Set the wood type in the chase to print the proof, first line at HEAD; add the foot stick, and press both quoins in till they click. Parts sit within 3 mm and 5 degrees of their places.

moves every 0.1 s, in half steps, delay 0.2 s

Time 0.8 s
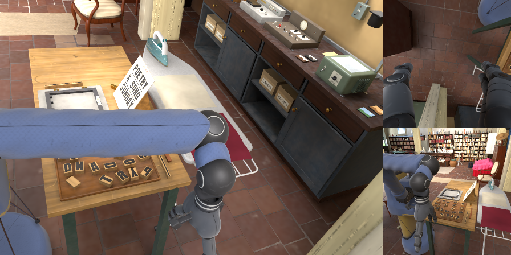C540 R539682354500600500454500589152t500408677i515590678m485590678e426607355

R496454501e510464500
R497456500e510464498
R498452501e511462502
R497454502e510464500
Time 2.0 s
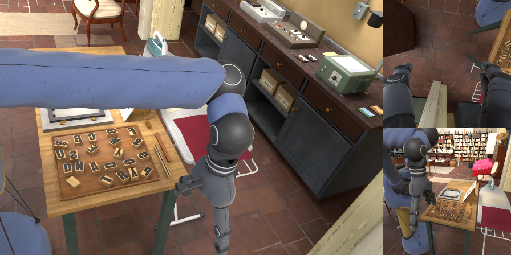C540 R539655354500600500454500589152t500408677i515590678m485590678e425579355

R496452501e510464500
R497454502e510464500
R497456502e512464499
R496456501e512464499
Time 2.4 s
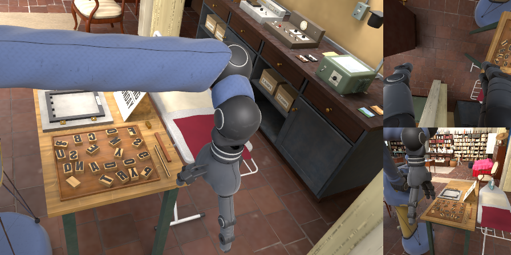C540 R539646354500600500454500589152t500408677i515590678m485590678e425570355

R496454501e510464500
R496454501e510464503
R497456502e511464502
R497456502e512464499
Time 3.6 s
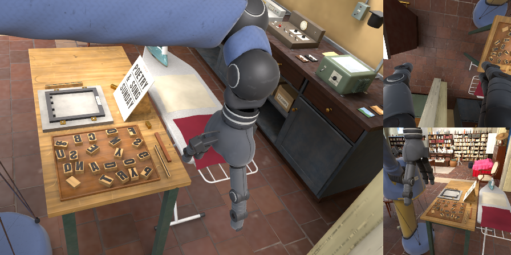C540 R539627354500600500454500589152t500408677i515590678m485590678e425549354

hold
B495506498
B487517494
B479528491
B473537488
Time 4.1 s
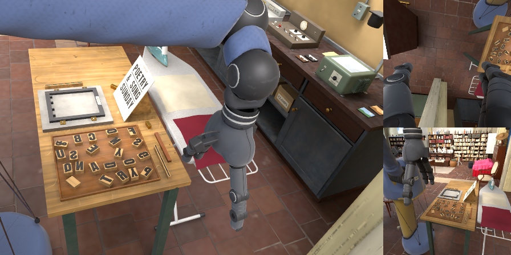C540 R537628354499600500454500589152t500408677i515590678m485590678e420549355

B467544485
B464547484
B465547484
B467545484
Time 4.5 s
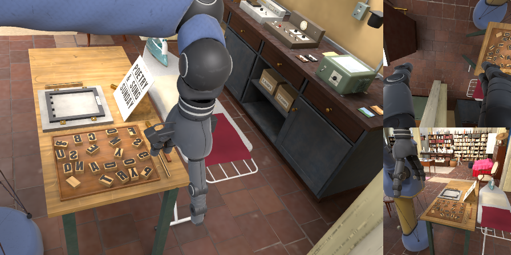C540 R512626355500600500458500591152t500408677i515590678m485590678e396549360

B471538487
B477529490
B486518494
hold
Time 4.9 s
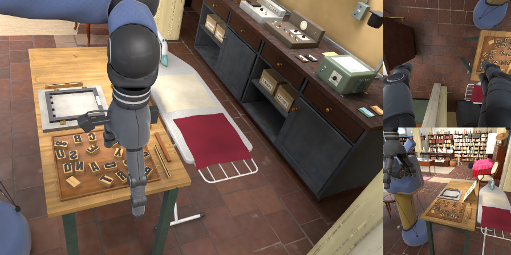C540 R487626357500600500462500592152t500408677i515590678m485590678e376550366

hold
hold
hold
hold
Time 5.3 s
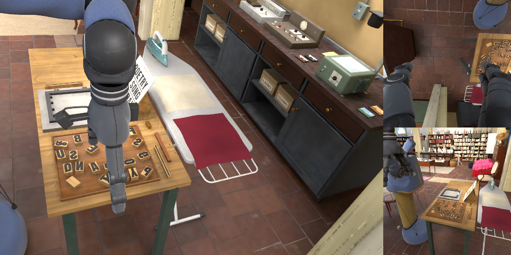C540 R486627356499600500462500593152t500408677i515590678m485590678e373550367

hold
hold
hold
R498498501
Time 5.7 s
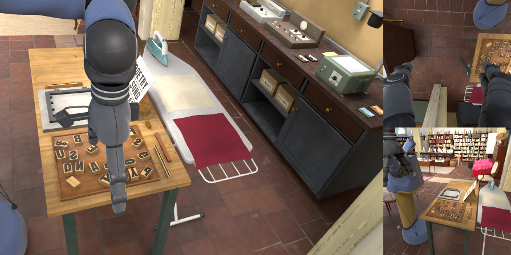C540 R485626357500600500462500593152t500408677i515590678m485590678e372549367

hold
R494494502
R493496500
R493498497502500499500
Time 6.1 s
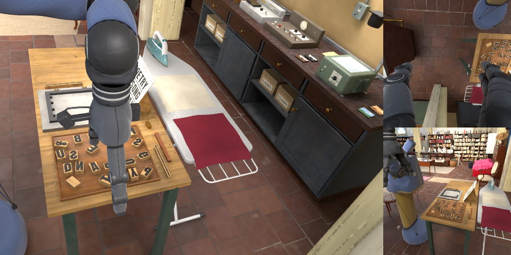C540 R485626357500600500462500593152t500408677i515590678m485590678e372549367

R494498495
R493498493502500499500
R493498493502500499500
R491500491503498498500
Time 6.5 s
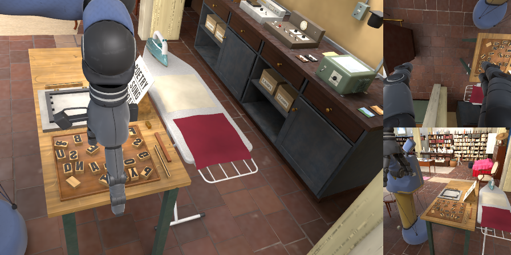C540 R485627356500600501462500593152t500408677i515590678m485590678e371550365

R490500490
R489500488503500498500
R489500488503500498500
R488502486503498498500
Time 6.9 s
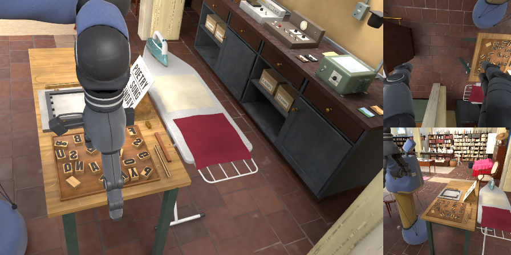C540 R484627353501600502461498592152t500408677i515590678m485590678e369551361

R488502486505498497500
R487502485506498498500
R486504483506498498500
R487504485505498497500
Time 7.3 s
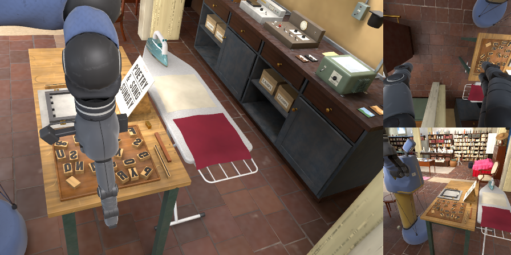C540 R482628350503600506461496592152t500408677i515590678m485590678e366553356

R486506483507498495500
R485508481508498497500
R485508481508498497500e490516472
R486510483507498495500
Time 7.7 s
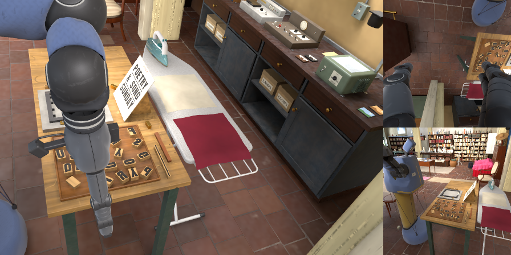C540 R480630346505599511459492591152t500408677i515590678m485590678e362556349

R485510486507498495500
R484512484508496497500
R487514485509496496500
R487516485508496494500
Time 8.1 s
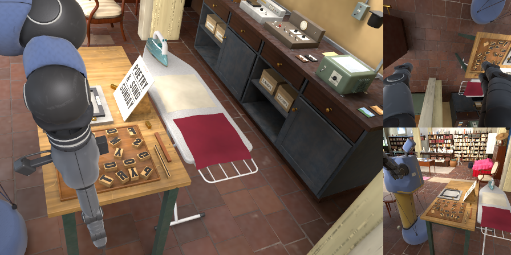C540 R477633342507598516457489590152t500408677i515590678m485590678e357559342

R488516486510496493500
R488516489511496495500
R486518490509496496500
R488520494508494494500
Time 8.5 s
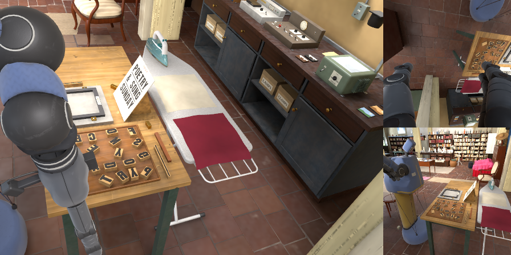C540 R475637339511597523454484587152t500408677i515590678m485590678e353566332

R489522495510494493500
R489522495513494494500e490540461
R490522497513494494500
R493522500511492492500
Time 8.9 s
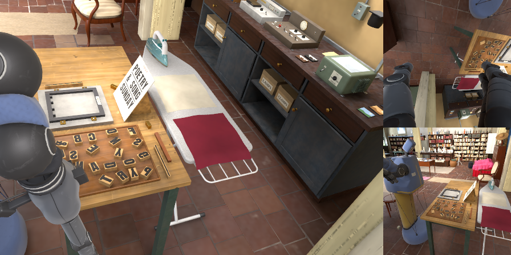C540 R474642337513594531450480584152t500408677i515590678m485590678e348574323

R493526505511492492500
R493526505513494494500
R495528506513494494500
R495528511511492492500
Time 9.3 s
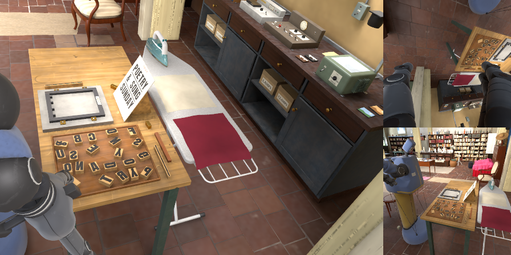C540 R473649337517590541444475579152t500408677i515590678m485590678e345584315

R496530512511492492500
R496530512510492493500
R498532514511492495500
R498534518513492494500
